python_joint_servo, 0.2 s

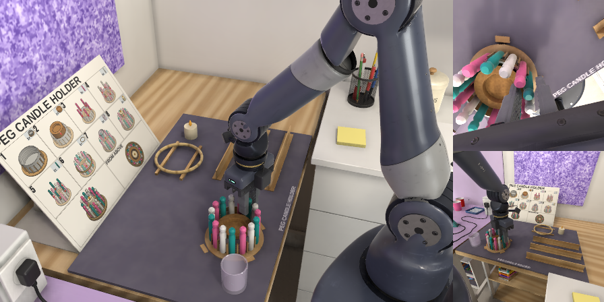R joints -13 28 111 0 41 10, 392 76 874, 0 -1 -100, 6 -100 1, 24. Torso joints 480. Base. Camera -78 623 1567, 56 -57 -60, -72 -70 -1
arm.servo_j([-0.227, 0.482, 1.945, -0.008, 0.716, 0.172])
arm.gripper.move(0.024)
torso.move(0.480)
base.move(0.000, 0.000, 0.000)

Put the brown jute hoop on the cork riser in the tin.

arm.servo_j([-0.226, 0.469, 1.944, -0.007, 0.728, 0.171])
